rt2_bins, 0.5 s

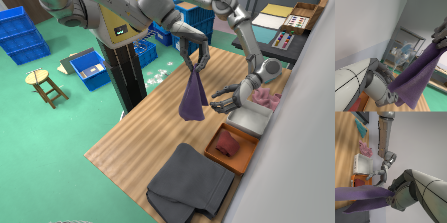R 633 -39 1239, 44 -32 -84, 59 81 0, 0, tips 18 45 133, 25 61 135, 6 61 135, -11 56 131. L 692 29 1072, -69 -53 -50, -61 79 0, 33, tips 15 -26 134, 25 -75 135, 6 -76 135, -11 -76 132. Base. Camera 955 -396 1601, -51 36 -78, 64 76 -7

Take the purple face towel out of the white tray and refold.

0 128 128 128 128 128 128 255 128 128 128 128 128 128 128 128 128 128 128 128 104 116 114 128 128 118 174 128 128 128 128 128 128 128 128 128 128 128 128 128 128 128
